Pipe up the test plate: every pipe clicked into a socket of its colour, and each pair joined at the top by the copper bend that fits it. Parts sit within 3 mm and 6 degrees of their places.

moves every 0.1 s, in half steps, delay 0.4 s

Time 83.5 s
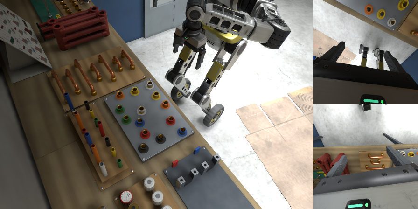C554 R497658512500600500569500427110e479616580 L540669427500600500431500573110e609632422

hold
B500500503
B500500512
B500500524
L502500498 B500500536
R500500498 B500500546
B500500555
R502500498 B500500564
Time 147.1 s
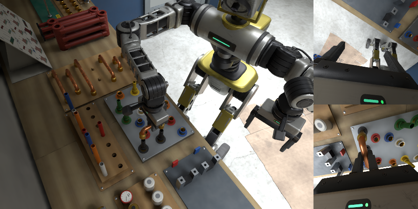C554 R508690359500600500446500584014e484643427 L594667340500600500425500566110e661639342

hold
R500508500
R502516500
R500520500
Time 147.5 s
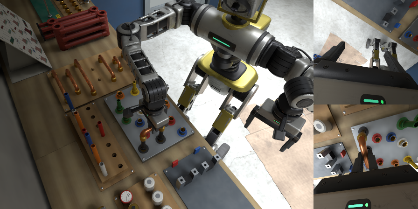C554 R508692359500600500446500584014e484644427 L594667340500600500425500566110e661639342

R500518500
R500518500
R500520500
R500518500
R500516500
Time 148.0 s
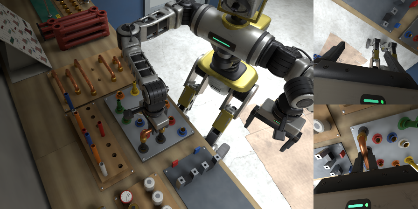C554 R508694359500600500446500584014e484645427 L594667340500600500425500566110e661639342

hold
hold
R500506500
hold
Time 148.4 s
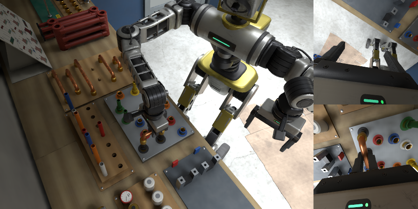C554 R508699359500600500446500584014e484647427 L594667340500600500425500566110e661639342

R500506500500500500522
R500504500
R500500500
R500492500
R500488500
R500472500
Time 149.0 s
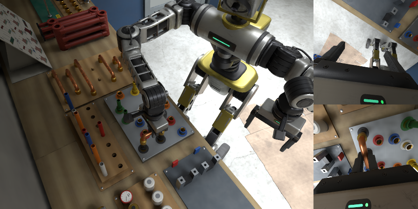C554 R508699359500600500446500584020e484647427 L594667340500600500425500566110e661639342

R499452504
R493450517500494500500
R484460536500484500500
R472472560500474500500
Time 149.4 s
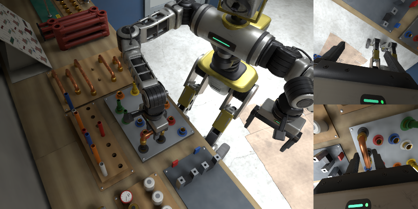C554 R508698359500600500446500584036e484646427 L594667340500600500425500566110e661639342

R465484580500468500500
R462492589500464500500
R461498591500462500500
R463502591502462500500
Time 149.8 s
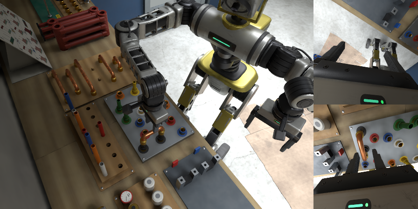C554 R506688364500600500440500580036e479642433 L594667340500600500425500566110e661639342

R464504589502464500500
R462506589502464500500
R460508589502464498500
R462508589502464498500
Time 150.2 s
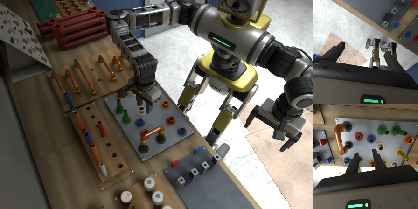C554 R498686383500600499421500561036e469643452 L594667340500600500425500566110e661639342

R462510589500462500500
R462510589500462500500
R462512589500464500500
R464514589502464500500
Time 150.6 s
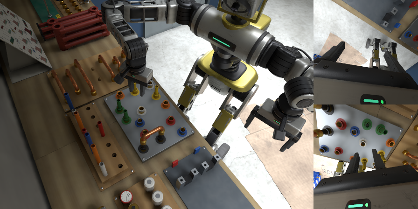C554 R490688403500600500407500537036e464645472 L594667340500600500425500566110e661639342

R464514589502462500500
R462516589502462500500
R462518589500462500500
R462520587500462500500
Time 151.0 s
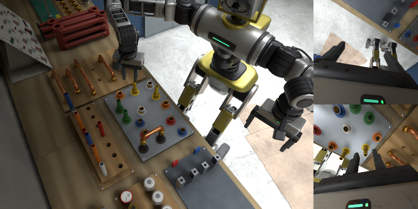C554 R482690422500600499401500511036e465648494 L594667340500600500425500566110e661639342

R462520587500464500500
R462524587502464500500
R464528585502462500500
R468530576500464500500e549496558
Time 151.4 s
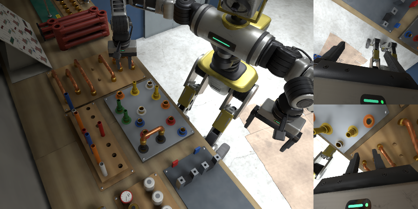C554 R475693439500600500401500486036e471648510 L594667340500600500425500566110e661639342

R472532564500470500500e541500545
R481530544500480500500
R488526524500490500500
R494516509
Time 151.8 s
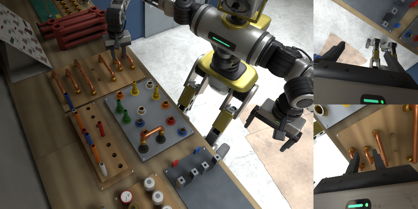C554 R466699460500600500410500457036e485647531 L594667340500600500425500566110e661639342

hold
hold
R502498500500498500500
hold
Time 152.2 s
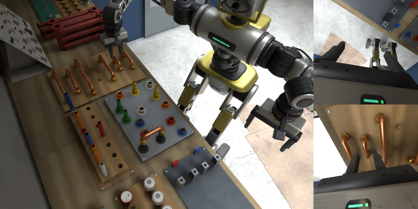C554 R462705468500600500416500446036e489647535 L594667340500600500425500566110e661639342

R500500500
R498504500
R500524500
R500544498
R500548498
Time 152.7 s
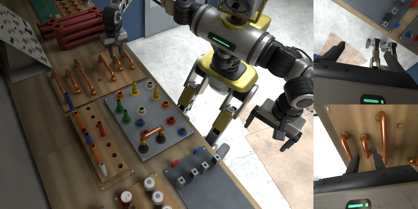C554 R463705468500600500416500446036e490647535 L594667340500600500425500566110e661639342

R500538500
R500522500500502502500
hold
R500500500500500500500
